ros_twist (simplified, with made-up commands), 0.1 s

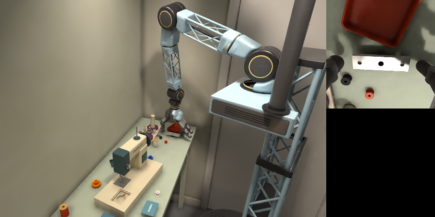R 562 -83 39, 1 0 -100, -94 -35 -1, 119, tips 0 -72 176, 30 120 161, 0 70 178, -30 122 160. Camera -188 999 817, 56 -72 -42, -78 -63 3

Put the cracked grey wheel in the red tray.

twist: {linear: {x: 0.032, y: 0.020, z: 0.066}, angular: {x: -0.05, y: -0.08, z: 0.13}}
gripper: {position: 0.101}
thumb: {thumb_x: 0.000, thumb_y: 0.027, thumb_z: 0.000}
index: {index_x: 0.000, index_y: 0.000, index_z: 0.000}
middle: {middle_x: 0.000, middle_y: -0.038, middle_z: 0.000}
ring: {ring_x: 0.000, ring_y: 0.000, ring_z: 0.000}
